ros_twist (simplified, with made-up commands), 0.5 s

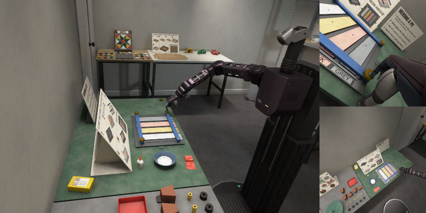R 506 -401 59, 2 -1 -100, 100 -2 2, 38, tips 13 -2 104, 12 60 105, 6 37 62, -8 34 56, -18 33 50. Base. Camera 888 871 765, -21 -86 -46, -98 20 7

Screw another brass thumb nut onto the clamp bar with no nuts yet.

twist: {linear: {x: 0.040, y: -0.002, z: -0.002}, angular: {x: 0.00, y: 0.00, z: 0.00}}
gripper: {position: 0.048}
thumb: {thumb_x: 0.000, thumb_y: 0.006, thumb_z: 0.000}
index: {index_x: 0.002, index_y: 0.006, index_z: -0.004}
middle: {middle_x: 0.000, middle_y: 0.000, middle_z: 0.000}
ring: {ring_x: 0.000, ring_y: 0.000, ring_z: 0.000}
little: {little_x: 0.000, little_y: 0.000, little_z: 0.000}
cmd_vel: {linear: {x: 0.001, y: 0.001}, angular: {z: 0.005}}
